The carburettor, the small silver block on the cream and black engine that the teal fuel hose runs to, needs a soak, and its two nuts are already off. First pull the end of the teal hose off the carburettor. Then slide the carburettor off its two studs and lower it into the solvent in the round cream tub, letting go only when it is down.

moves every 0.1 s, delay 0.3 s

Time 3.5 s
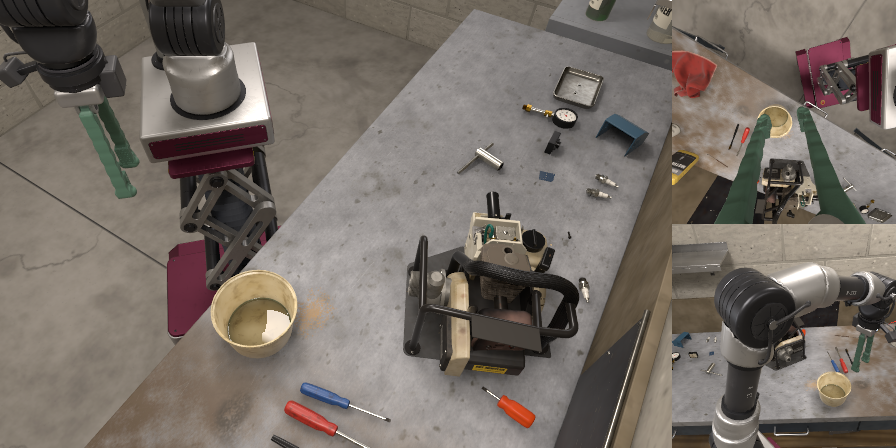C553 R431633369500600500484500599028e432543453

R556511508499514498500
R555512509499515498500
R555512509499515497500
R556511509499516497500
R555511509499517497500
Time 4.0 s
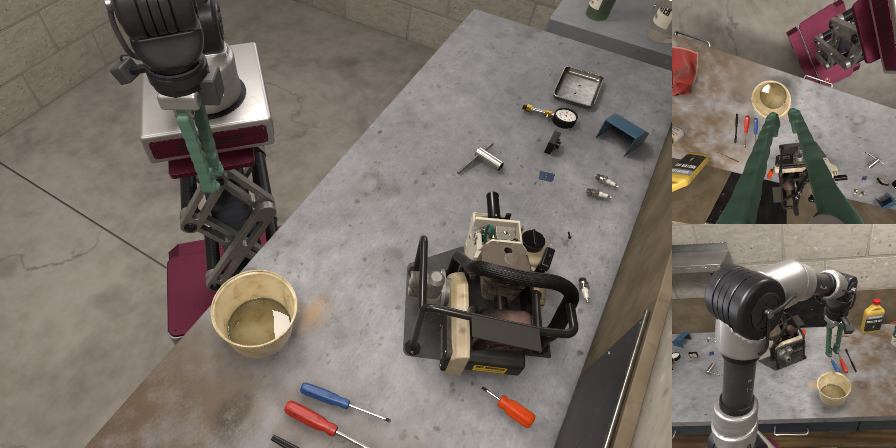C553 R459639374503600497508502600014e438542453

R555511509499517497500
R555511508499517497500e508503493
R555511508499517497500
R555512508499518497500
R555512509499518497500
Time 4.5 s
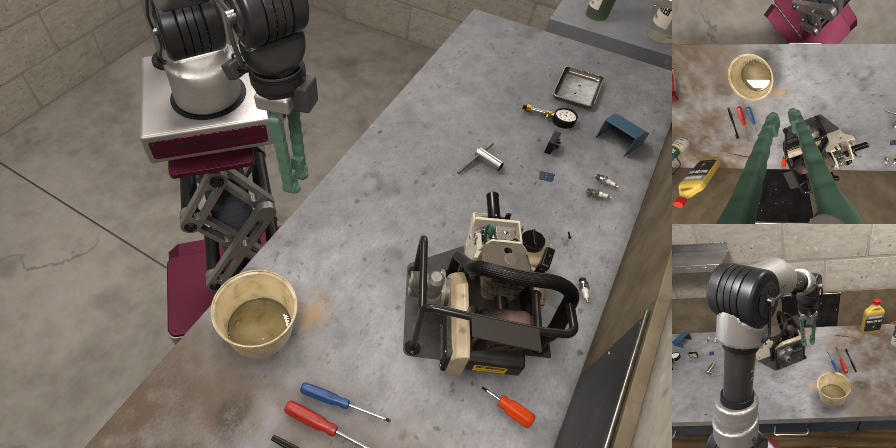C553 R488645379506600494538503592014e447544450

R555511509499517497500
R556511509499516497500
R554511508499515498500
R553512508499515498500
R552512507499515497500
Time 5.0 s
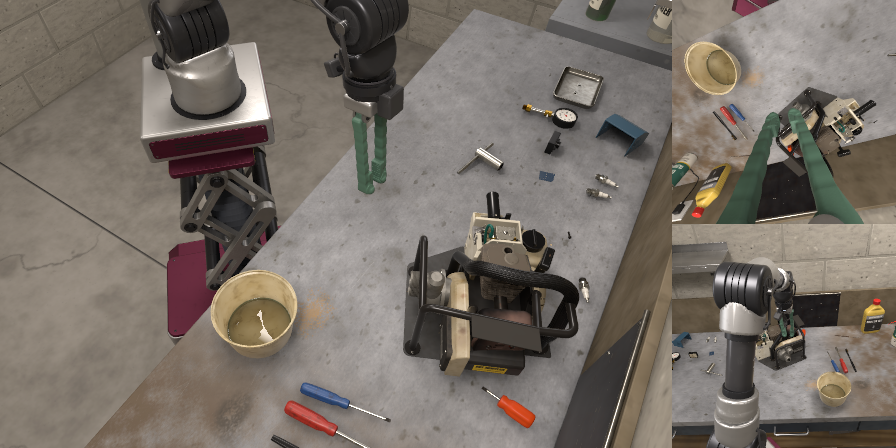C553 R517651384507599490566503575014e460549445

R552513507499514497500
R548515506499513497500e526516496
R543517504499511497500e529520495
R537519501499509497500e536527495
R523519496499506496500
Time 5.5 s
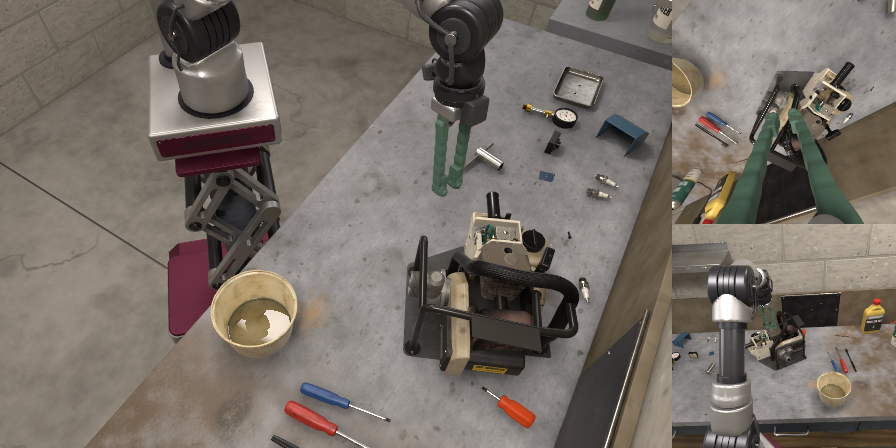C553 R549659388506599487584502554014e478558442

R517522493499503497500
R518526495
R513525496
R505517496
R497509496
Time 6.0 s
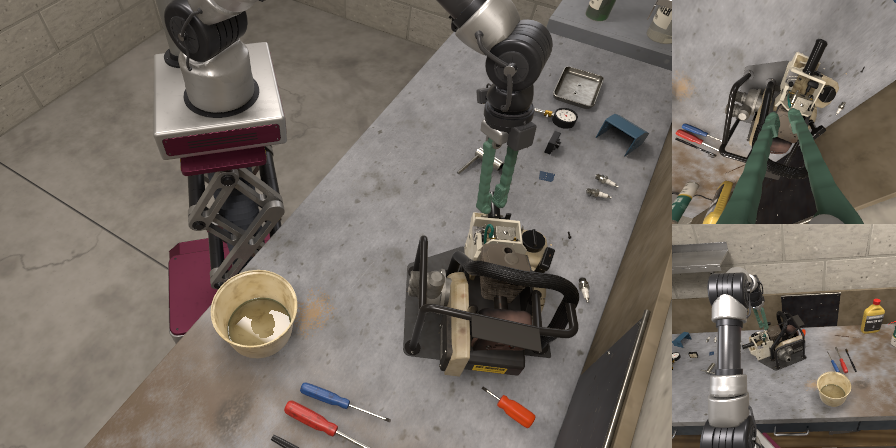C553 R568672388507599485590500543014e492569439

R494503496
hold
R501502500
hold
hold
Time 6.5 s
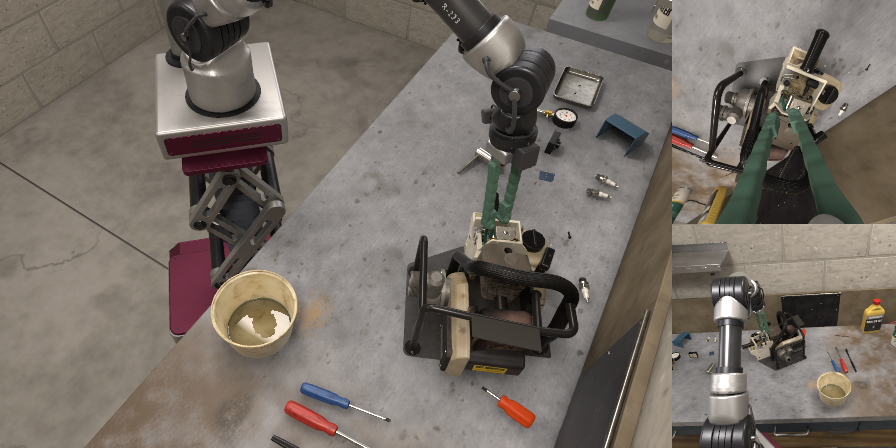C553 R571679386507598484590500543014e496574436

hold
hold
hold
R497499500
R496498500
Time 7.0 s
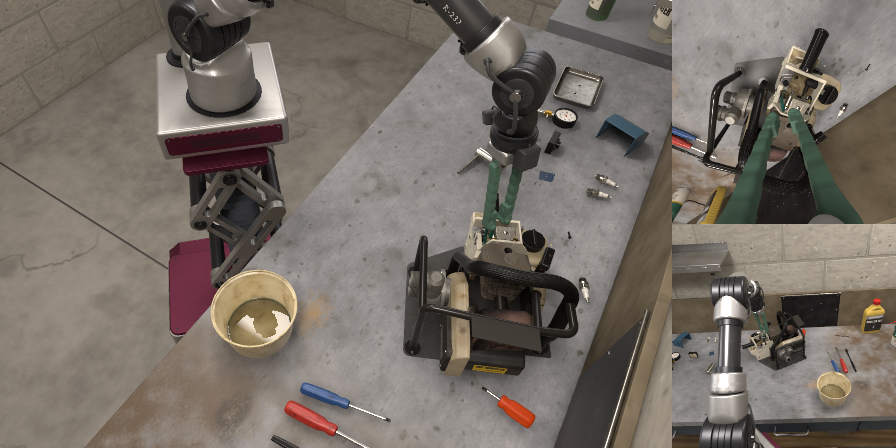C553 R571680386507598484590500543014e496574436

hold
hold
R498500499
R498504499
R499508498501500500500
R499512497
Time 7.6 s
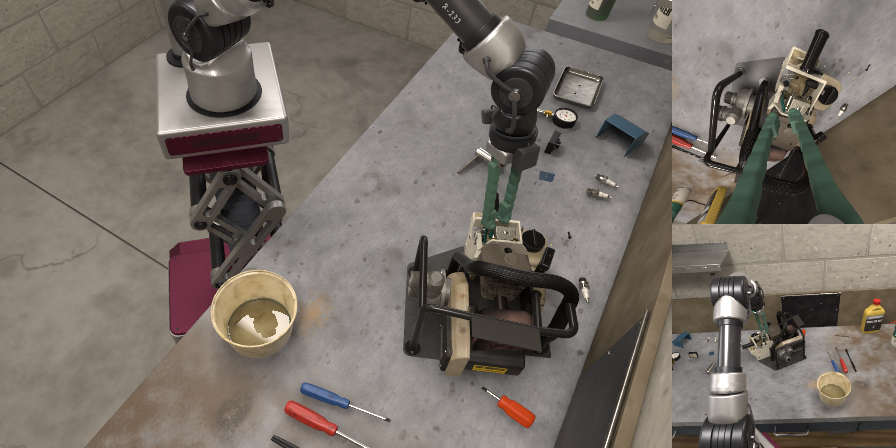C553 R571680386507598484590500543014e495573436

R499513497
R499511499
R498508500
R498506500
hold
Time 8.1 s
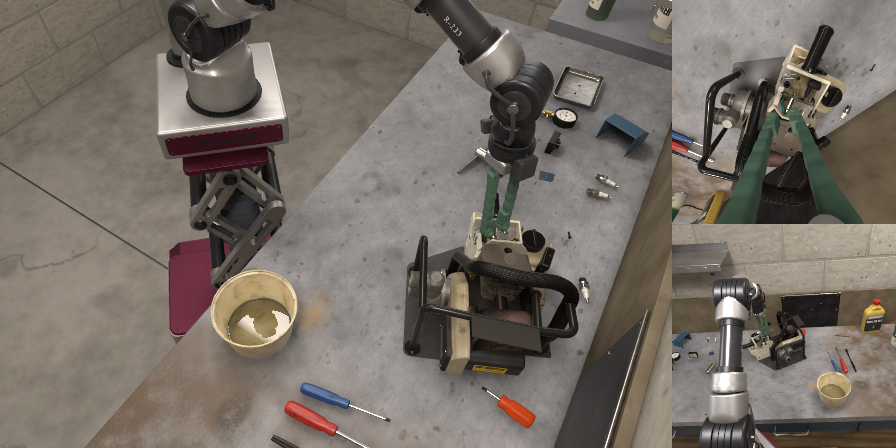C553 R571685385507599485590500543014e497576435

R498501500
hold
hold
hold
R499499499501499500486
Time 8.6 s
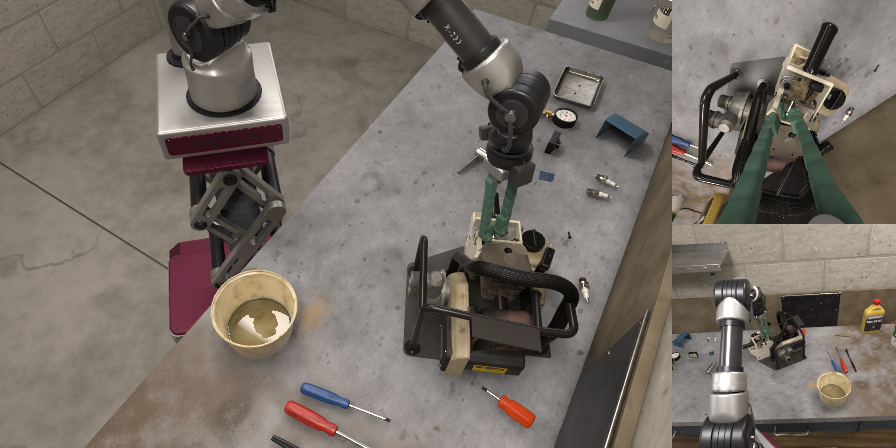C553 R571688385507599485590500543014e498577434

hold
R498499500500500500500
hold
hold
R499498500
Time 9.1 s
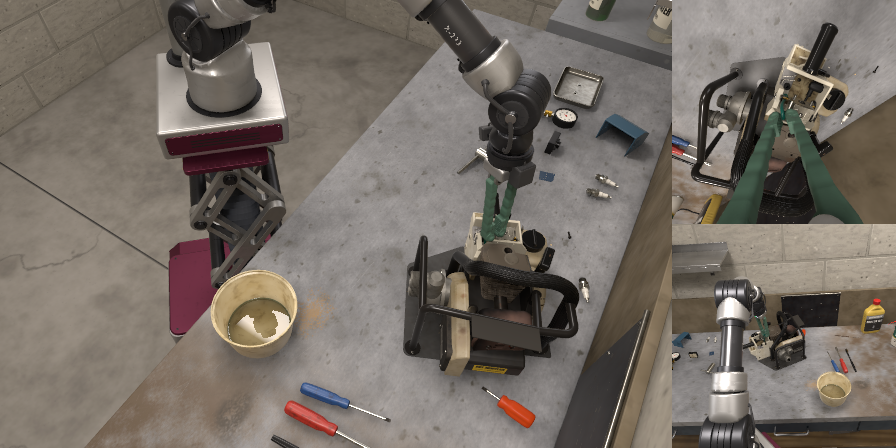C553 R571687385507599486590500544004e498578434

R499496500
R499494500
R498492500
R498490500
R496490500
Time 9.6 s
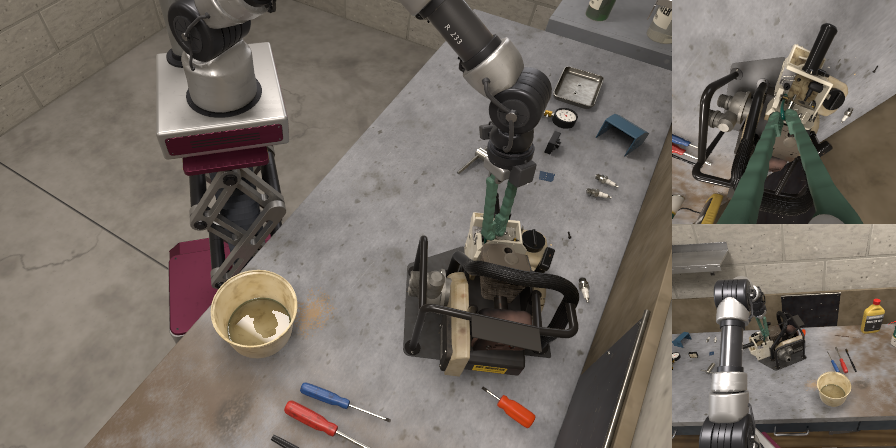C553 R571687386507599485590500544003e498577434

R493493500500500499500
R491498500
R491501500
R492501501
R494501501
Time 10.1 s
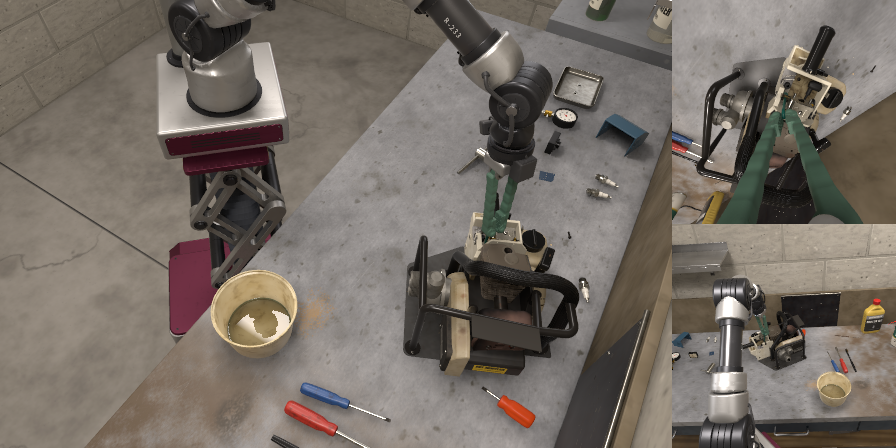C553 R570685386507599485590500544003e497576435

R496501500
hold
hold
hold
R498499500500500500537
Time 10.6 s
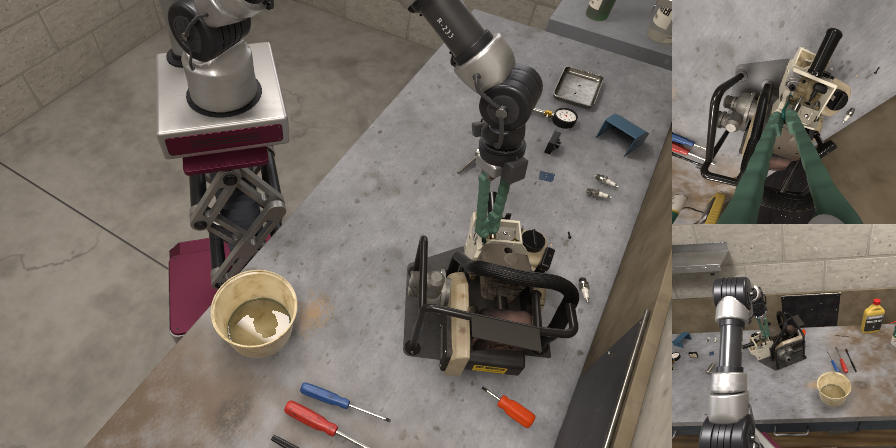C553 R568686386508599485590500544003e496575435

hold
hold
R498499500
hold
hold
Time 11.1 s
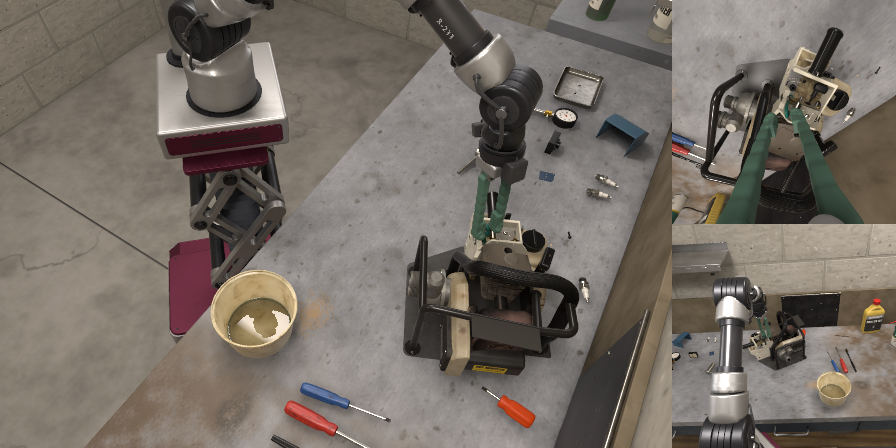C553 R568686386507599485590500544033e496575435

R499496500500501500500
R500489501500504500500
R503486502499509500500
R507488504498514500500
R510492506498517499500
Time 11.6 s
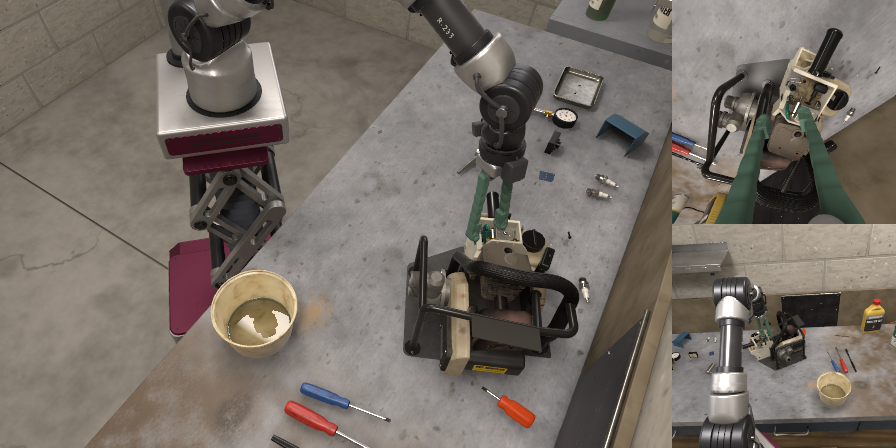C553 R568685386507599485590500543043e496574435

R510496507498518500500
R509498506498518500500
R510500506498518500500
R510503505498517500500
R510509505498516500500
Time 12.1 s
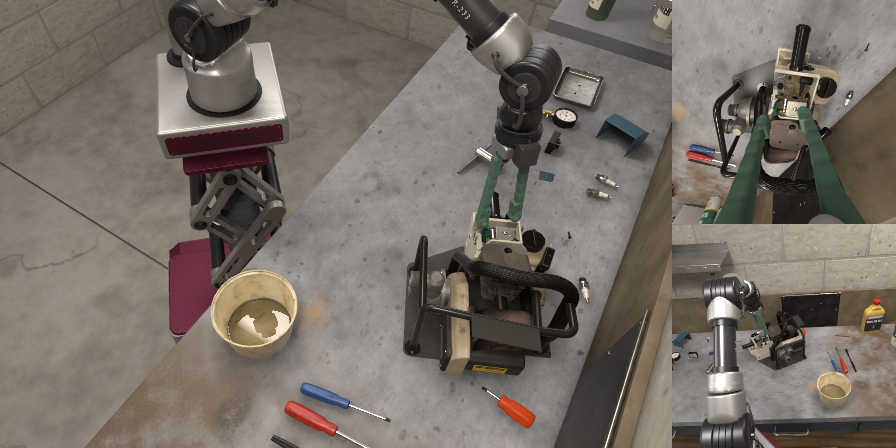C553 R573680388503598481598500519043e500575441

R507513502498512499500
R502516498
R498516496
R497513495e513523494
R497509497
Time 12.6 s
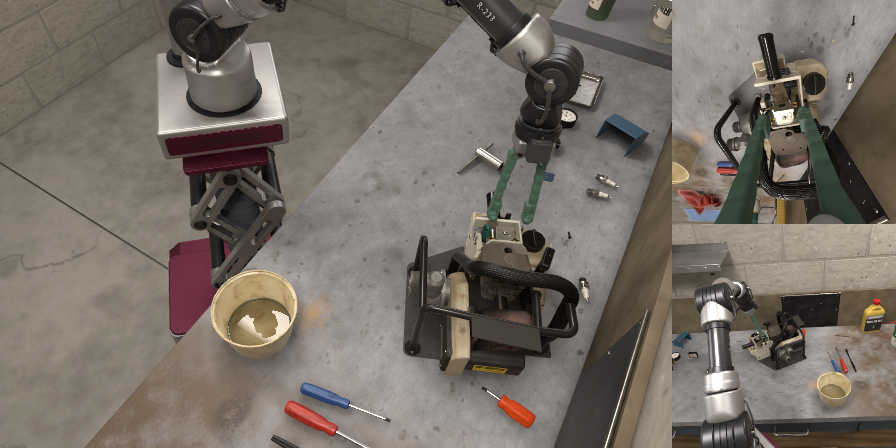C553 R579684391497597478599501489043e509582446

R498505499500500500500
R498502499
hold
hold
hold
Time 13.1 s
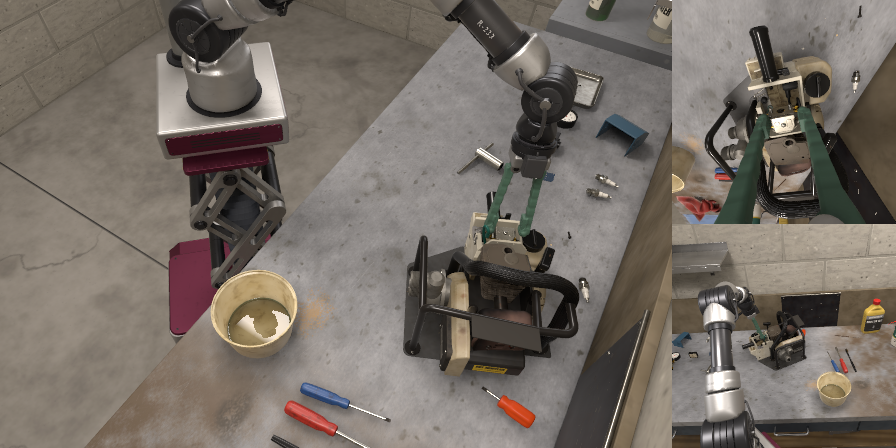C553 R579690389497597477599500488043e510585444

hold
R498499500500500500460
R498499500500500500460
R499499500500500499462
hold
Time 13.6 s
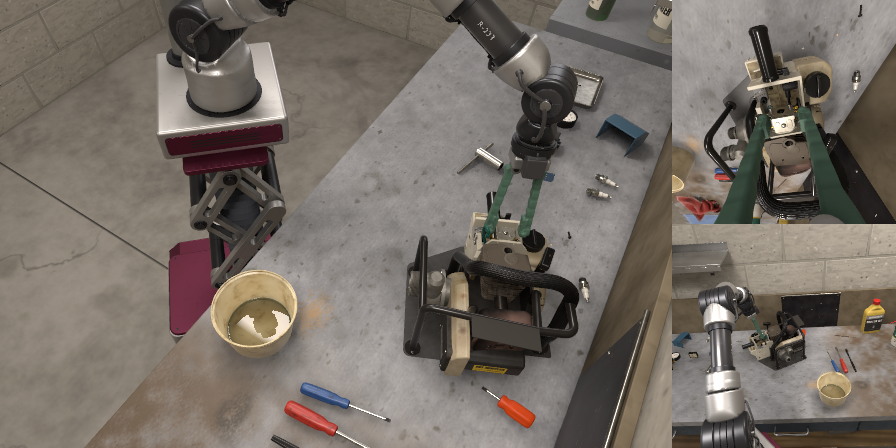C553 R579690389497597477599500488043e510586444

R499500501
R498500503499500500500
R498500507
R499500510499500499500
R499500511
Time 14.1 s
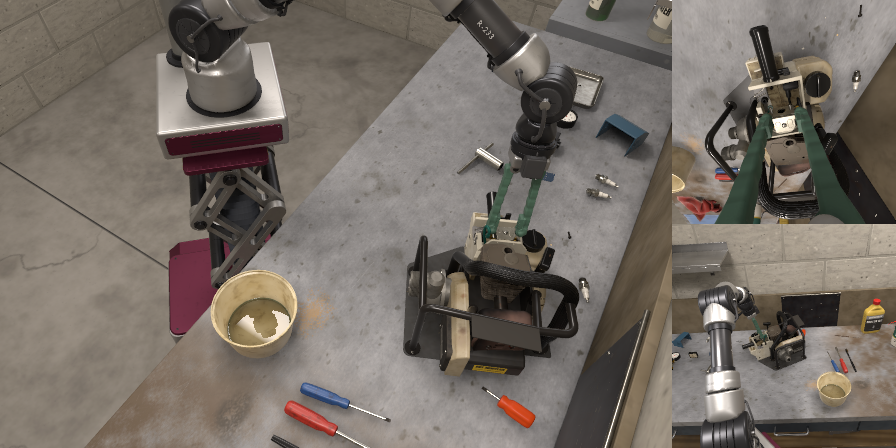C553 R578690389497597477599500488034e510585445

R499500511
R500500512
R500500512
R499500509
R499500506
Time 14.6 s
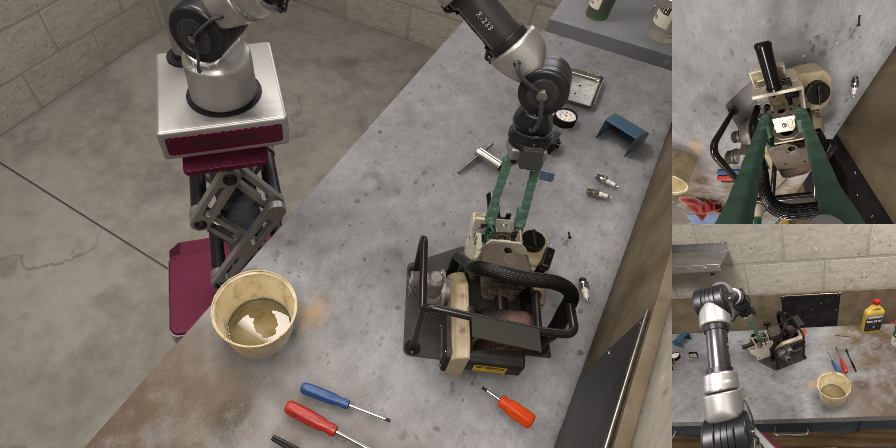C553 R579690394498597476599500488034e510583448

R499499504
hold
R498497501
R498495501
R498492502
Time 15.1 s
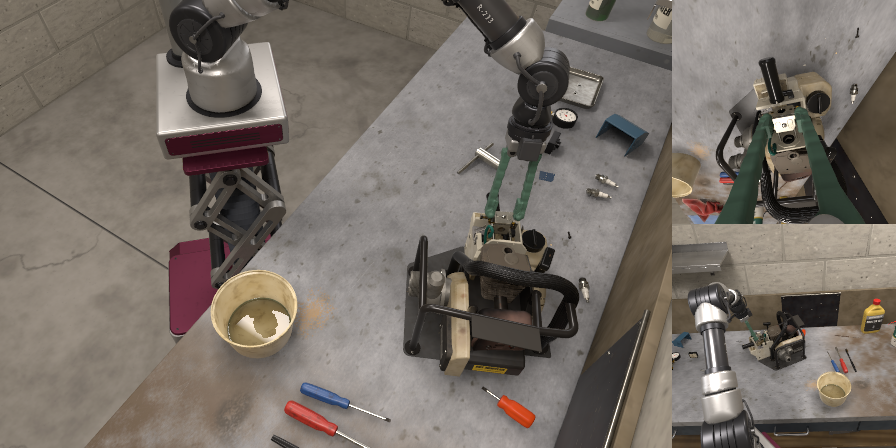C553 R579690399497597476599500488034e511582451

R498487503
R498482503
R499478504
R499478504
R499482504
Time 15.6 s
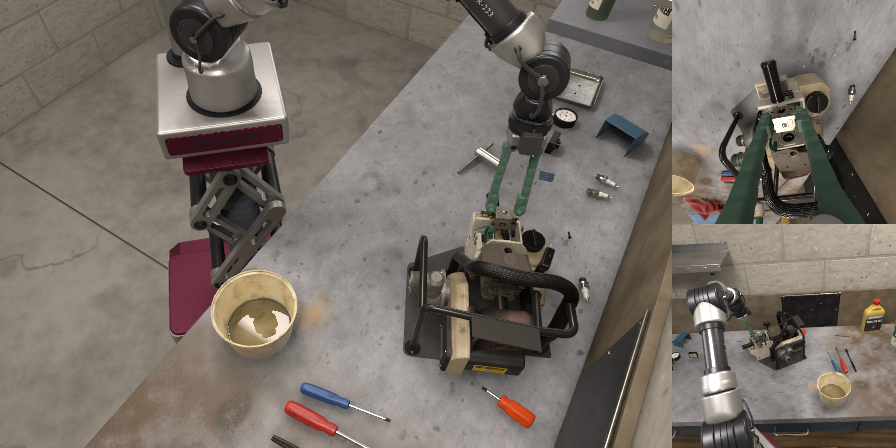C553 R579687400498597476599499488034e510580452

R498487503
R498492501
R498496500
hold
hold
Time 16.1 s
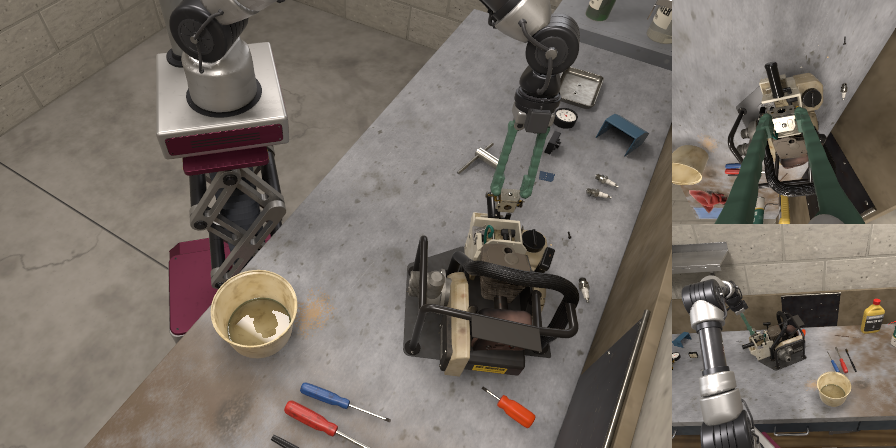C553 R580678402498597476599499488034e507576454

R490493497
R482487493
R470485489500500500500
R461488485
R455492483
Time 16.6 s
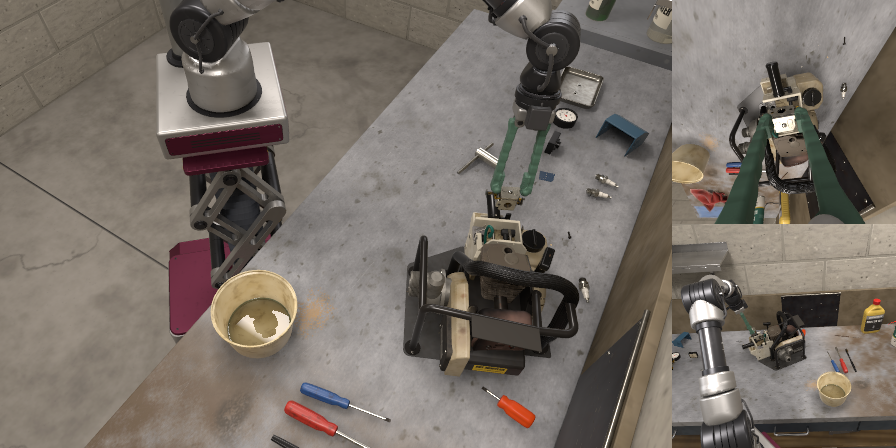C553 R579676402497597476599500488034e506575455

R452496482500500501500
R450499482e488493492
R449501481
R450502481
R449503480
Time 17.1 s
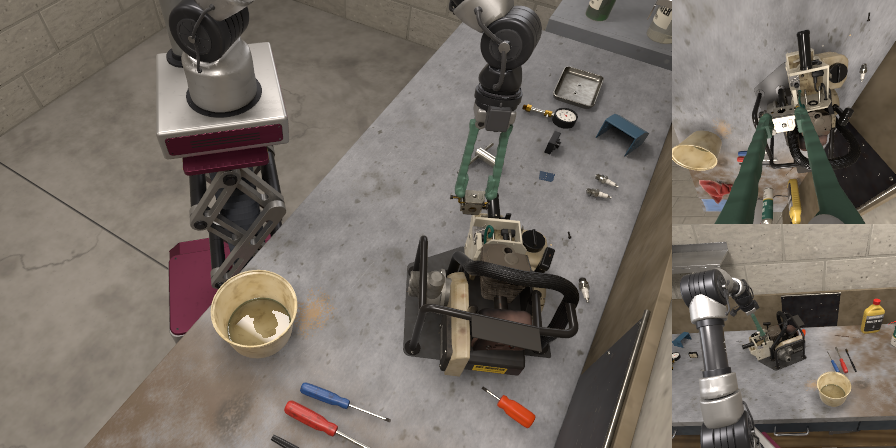C553 R559671394498597476599499488034e493563453

R451504482500500501500
R450504481
R450503481
R450503481
R449503481500500501500
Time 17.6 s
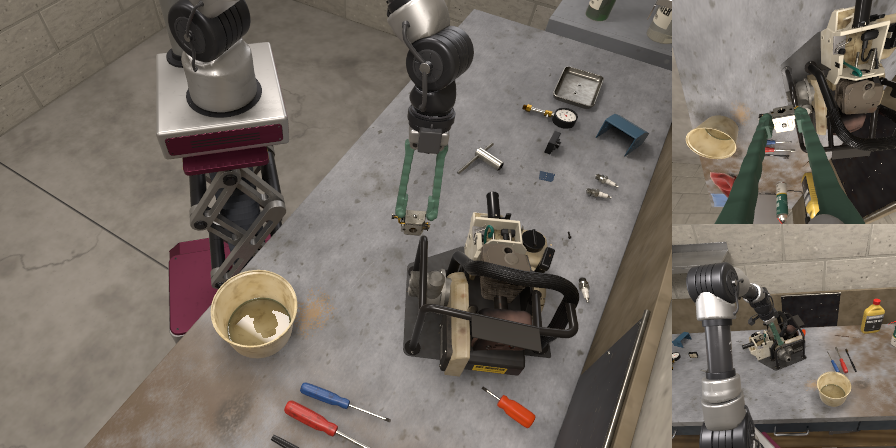C553 R532673384497597475599500489034e480556449

R450504482
R451504482
R450504481
R450505481
R451507481e491503487
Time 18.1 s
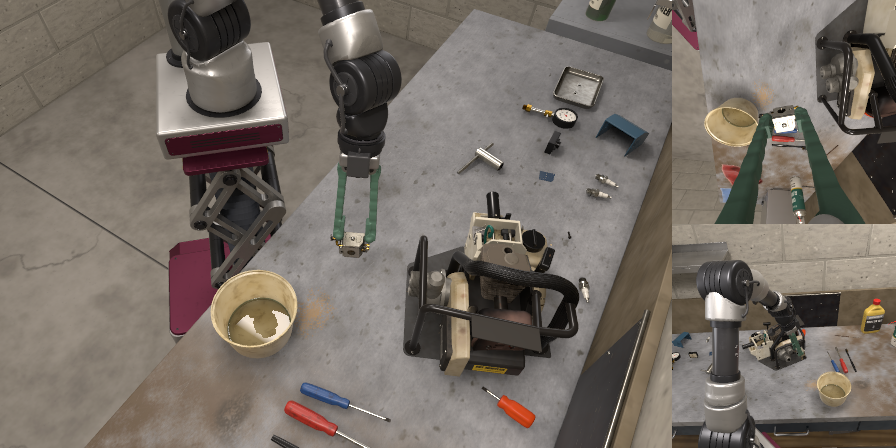C553 R505675374496597475599501489034e469552444

R451510481499500501500e491504485
R452513482e494506484
R459516485
R469519489
R480519492
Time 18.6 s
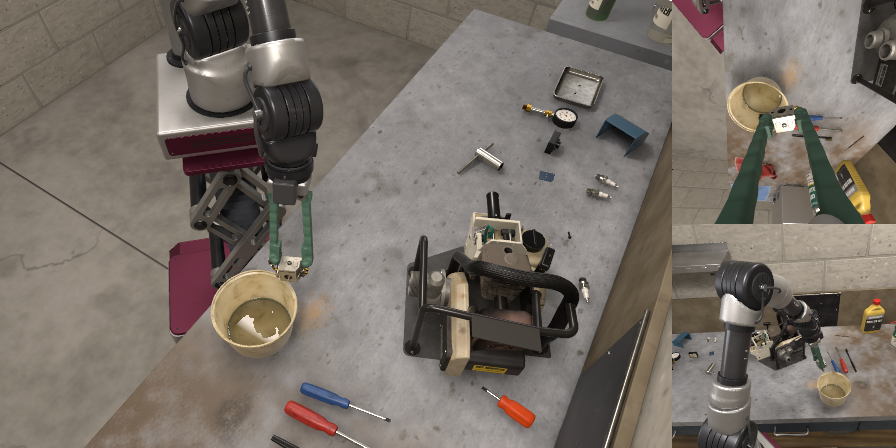C553 R479679364496597475599501489034e457552436

R488517495
R494512498
R496508499
R497504499
R497502499
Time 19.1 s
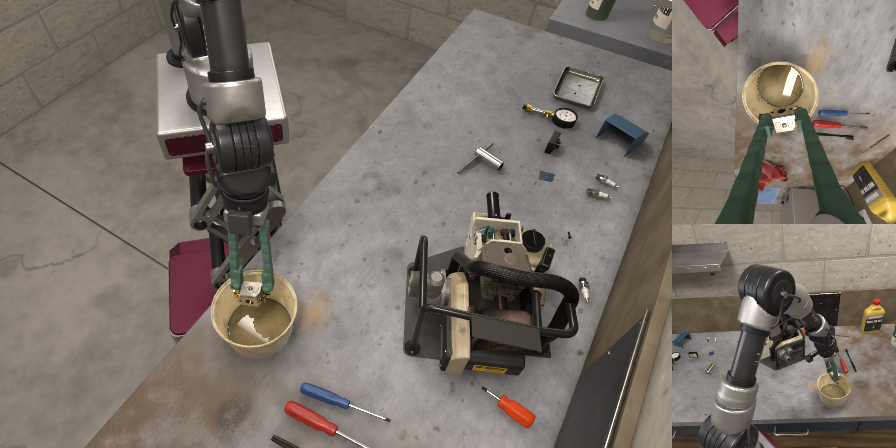C553 R465689359496597475599502489034e452556427

hold
hold
hold
R499508499
R499516499
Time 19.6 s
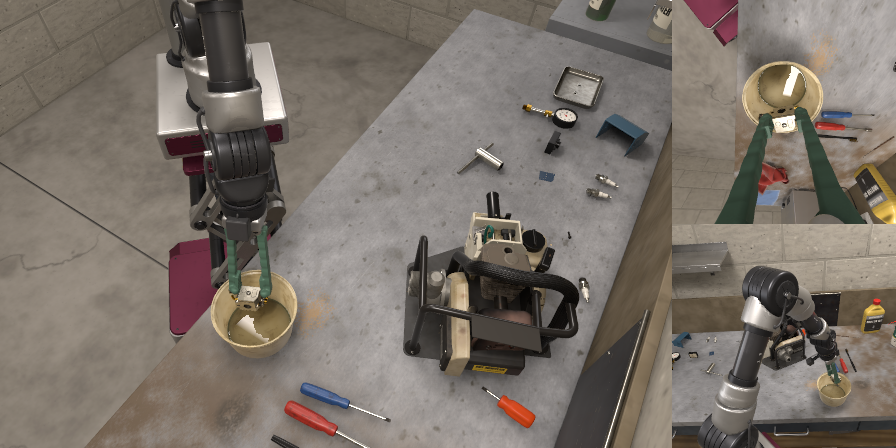C553 R464691359496597474599502489034e453557425

R499525499
R499530499
R499533499
R499531499
R499527499
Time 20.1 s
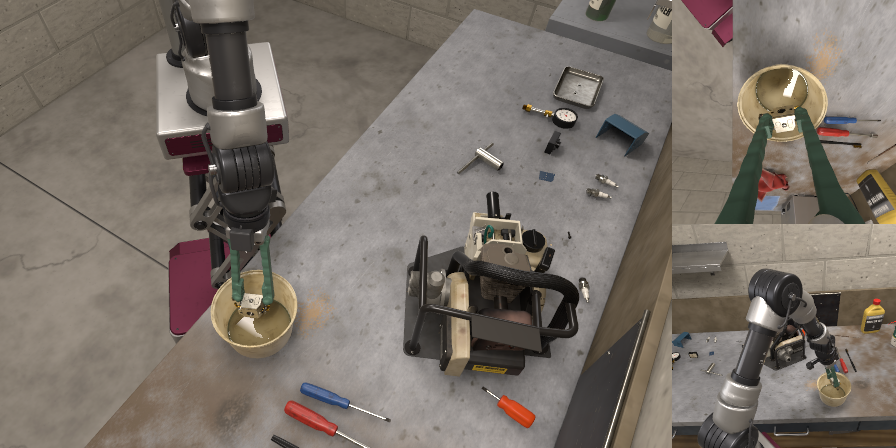C553 R464700358496597475599502489034e455561421

R498521499
R498516500
R498511500
R499507500
R499505499
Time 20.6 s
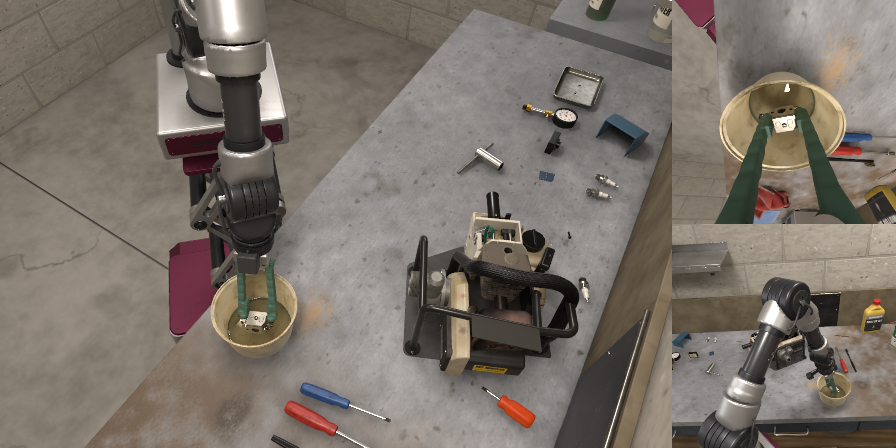C553 R465715358496597475599502489034e459571411

R499503499
R498504500
hold
hold
R498504500501500499512
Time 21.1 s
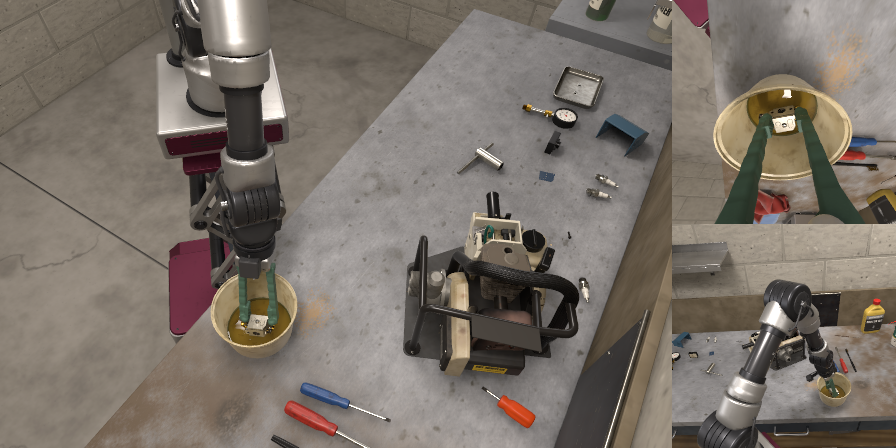C553 R465717358495597474599502489034e460574409

hold
hold
R499501500500500500500
R499496500
R498491500
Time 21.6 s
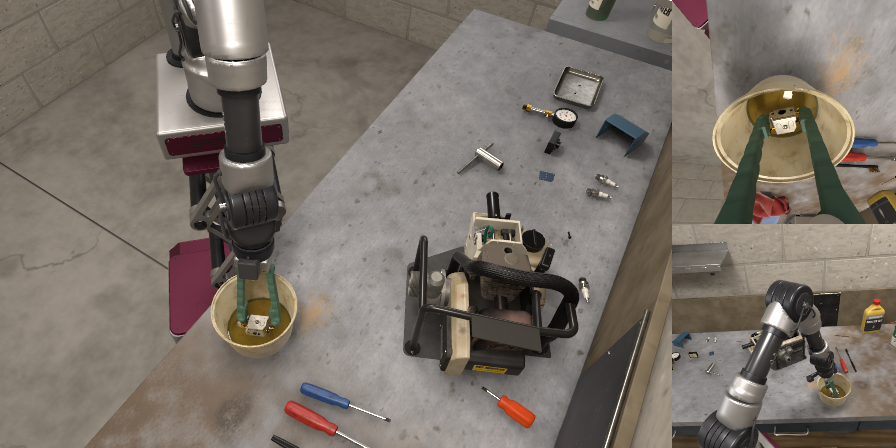C553 R464718358496597475599501489046e460574408

R498483500
R499473501
R499464502
R499459504
R499456506
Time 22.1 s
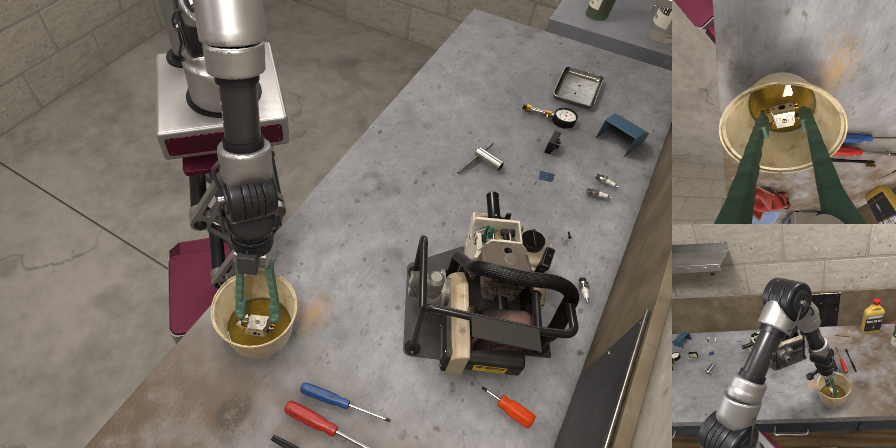C553 R465713358496597475599501489046e459571410

R499456508
R500460509
R500467509
R500477506
R499486503
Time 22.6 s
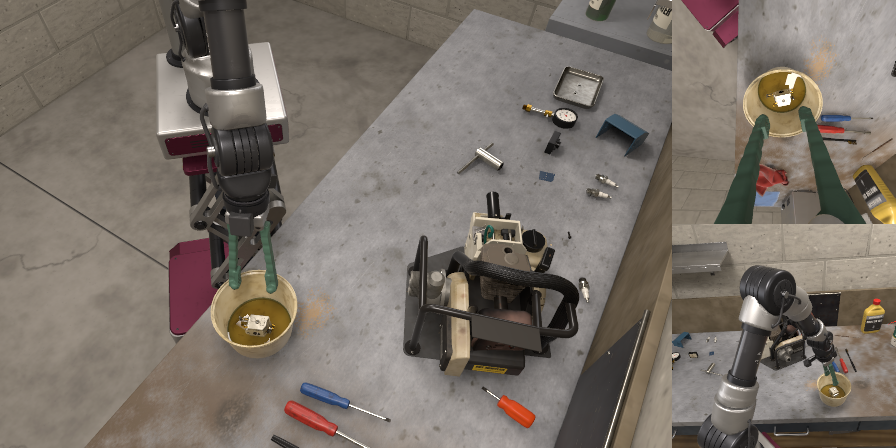C553 R465690362496597474599501489046e454557426

R498493501
R498497500
hold
hold
hold
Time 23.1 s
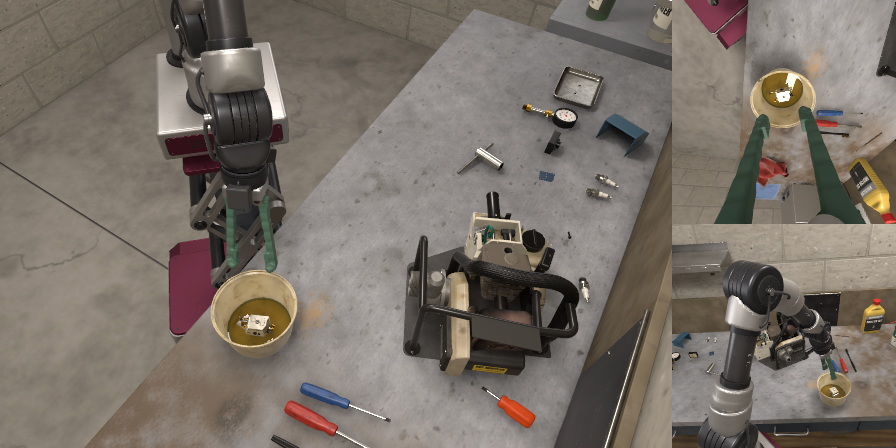C553 R465681364496597474599501489046e451551436

hold
R499501499
hold
hold
R498500499
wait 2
R498500499
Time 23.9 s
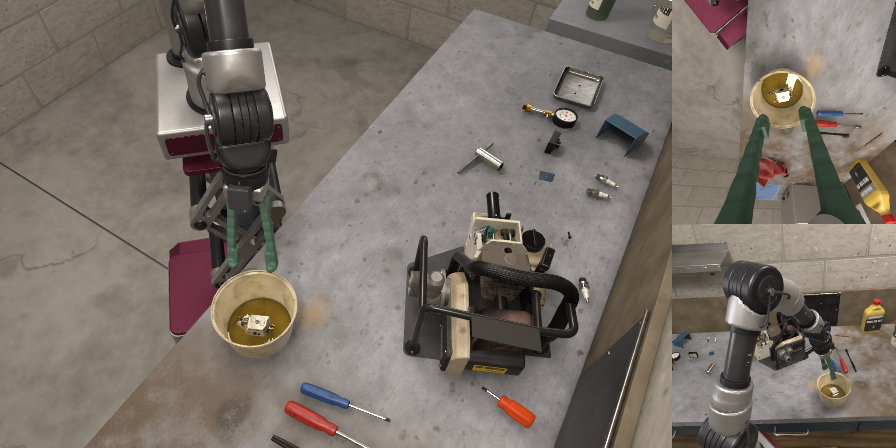C553 R466681364496597475599501489046e452551435

hold
hold
hold
hold
hold
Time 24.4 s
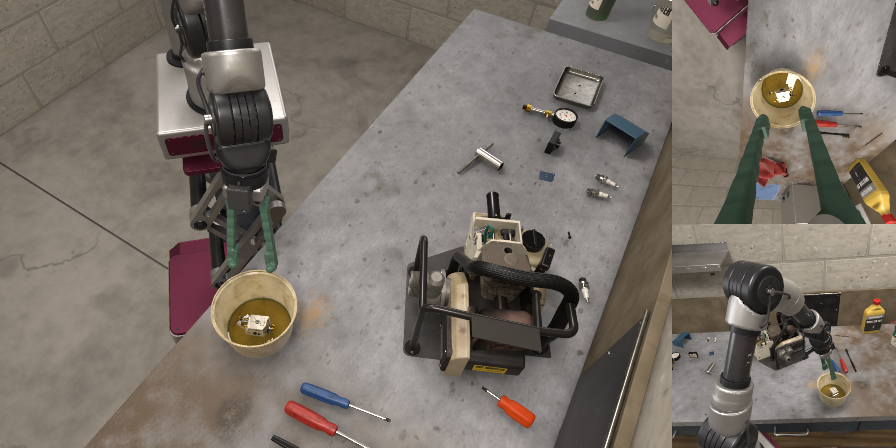C553 R466681364496597475599501489046e452551435

hold
hold
hold
hold
hold
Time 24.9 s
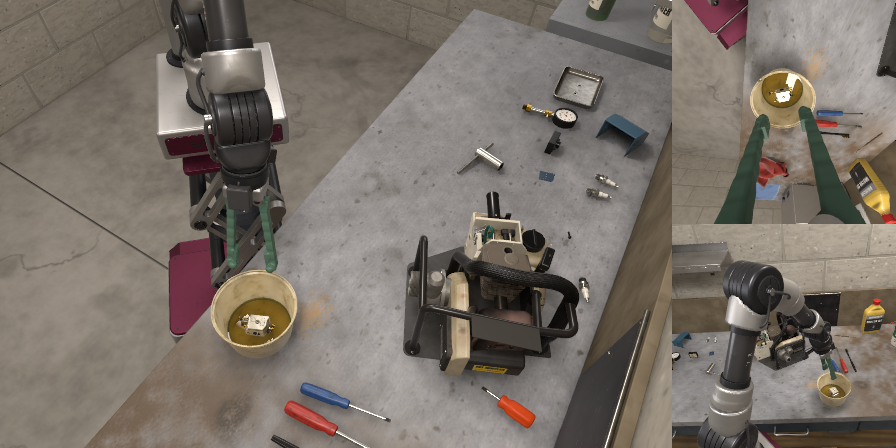C553 R466681364496597475599501489046e452551435

done
